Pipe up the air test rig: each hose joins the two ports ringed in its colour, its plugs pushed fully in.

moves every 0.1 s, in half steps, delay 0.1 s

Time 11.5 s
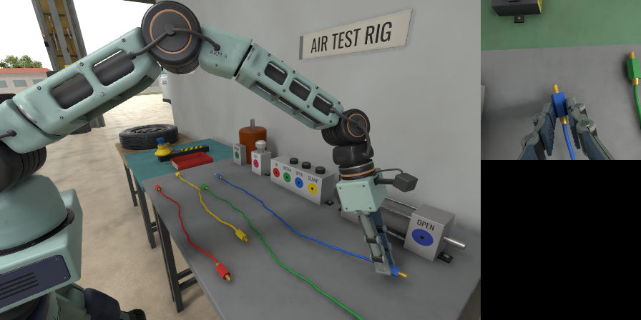C520 R570587339527592473435496424018e474481352

R514498505497464503500
R515498509497462503500e502494468
R514496507497462503500
R514496505496464501500
R512498507496462501500
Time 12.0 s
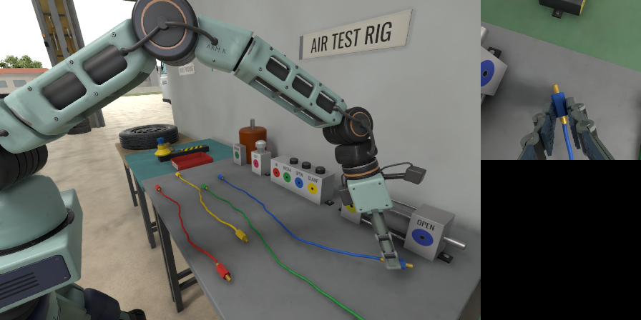C520 R574586341533592480466492406018e475479345

R512498507496462501500
R514498507496462501500
R514498507496464501500
R514498505496464501500
R514498505496462499500
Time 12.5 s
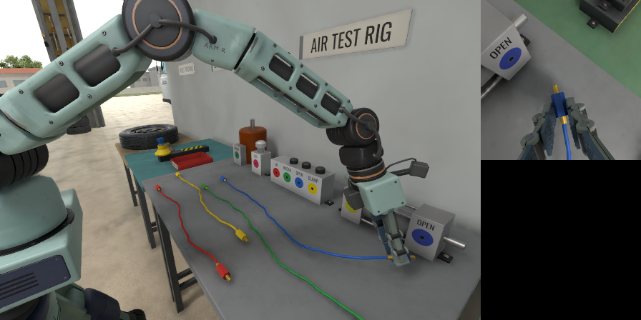C520 R578585343537592489501488401018e475479338

R514498507496462499500
R512498507496462499500
R512498505496462499500
R514498505496464499500
R512498507498466499500
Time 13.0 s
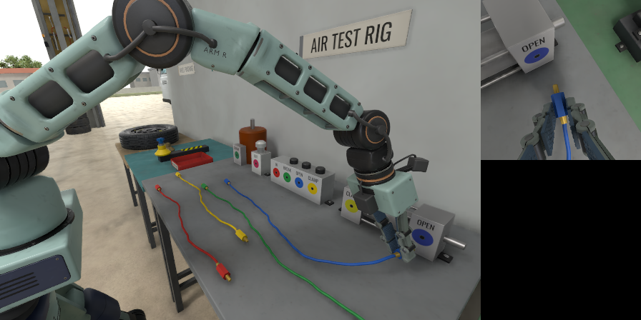C520 R581584344540592499535483408018e476481329

R510498506498470499500
R507498502497480497500
R505500503499488498500
R502502501500494500500
hold
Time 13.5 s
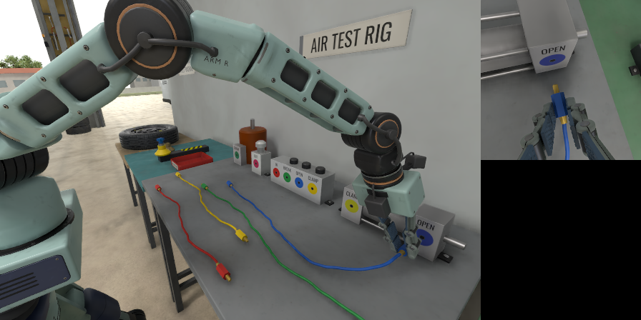C520 R584584346541591506555481419018e477483324

hold
hold
hold
R507498504
R519498508
R528498511500502500500
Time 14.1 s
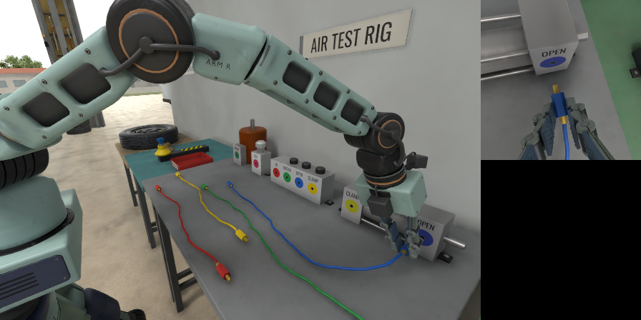C520 R585584346541591507556481419018e477484324

R533498514
R528498513
R520500511
R517500510501500498500
R517500510
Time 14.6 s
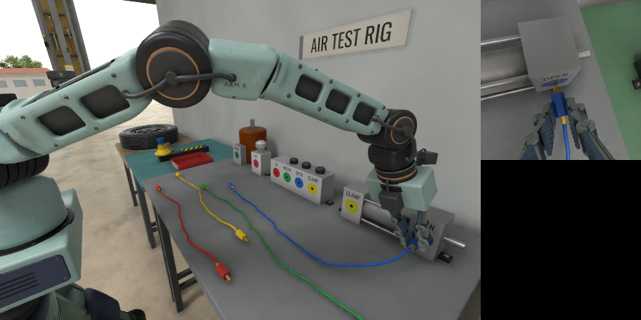C520 R592584350541591506555481419018e481492328

R520500511501500498500
R525502516501500496500
R525500516501498496500
R530500519502498493500
hold
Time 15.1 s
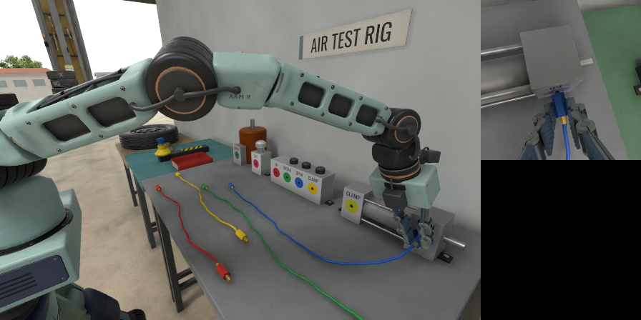C520 R594583351541591507556481419018e483497330

hold
hold
R510500506501500498500
R500500500500502500500
R498500499
hold
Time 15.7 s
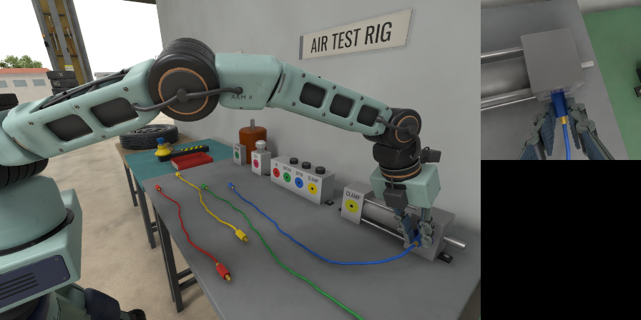C520 R595583352541591507555481419018e483497330

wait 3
R498500499
hold
R497500497
hold
hold
R495500497500500500518
hold
hold
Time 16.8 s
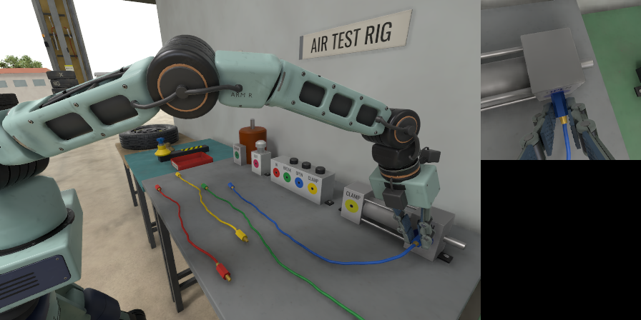C520 R594584351541591507555481419022e483496330

hold
R498494501500498500500
R491484498500494500500
R477470500500488500500
R457458509501480502500
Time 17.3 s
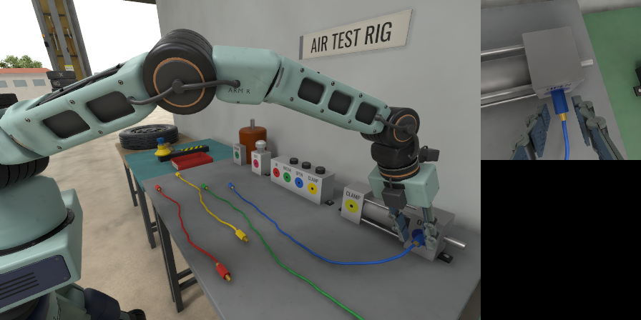C520 R593582351541591507556481420036e482493328

R439460528501472502500
R426476550503468503500
R419492569503468505500e472454478
R418498575502470506500e476464488
R419502579502470506500
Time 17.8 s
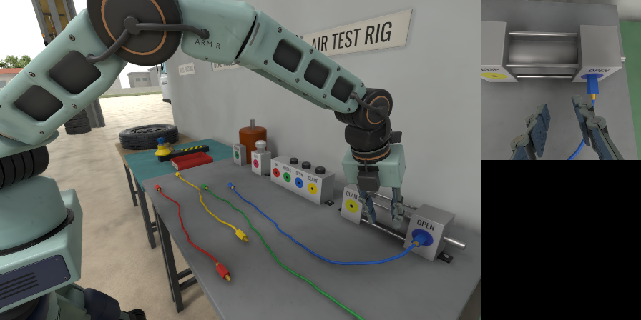C520 R577575361537591518575483436036e474478322

R419504577502470506500
R417504578502470508500
R421502577502472508500
R419502577502470506500
R417504579502470506500
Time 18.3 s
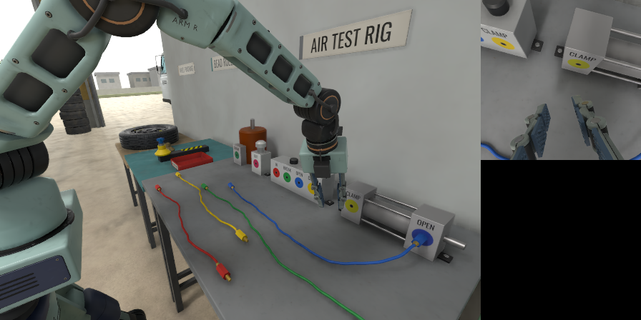C520 R555575381526592528590487458036e469470322

R417502579502470506500
R419504577500470506500
R419504577500470506500
R419502577500472506500
R420502575500472506500e505502519
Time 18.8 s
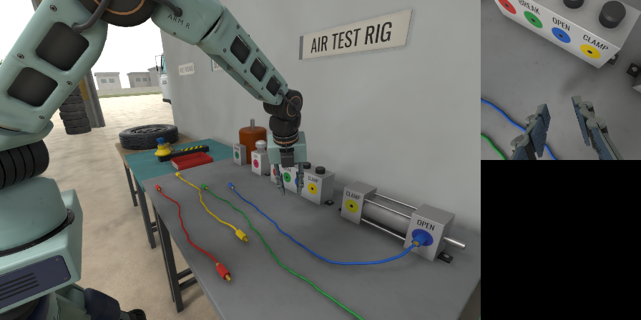C520 R532576402514593533598491485036e467467327

R418502575500470506500
R420504575500470506500
R419504577499470504500
R419502577499470504500
R420502575497472505500
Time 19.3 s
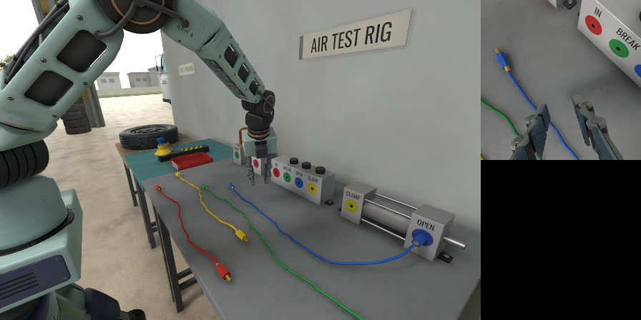C520 R509577423500594534599495513036e467467335

R424502572499472504500
R430502566499476504500
R447502549499482502500
R465502534499486502500
R482502517
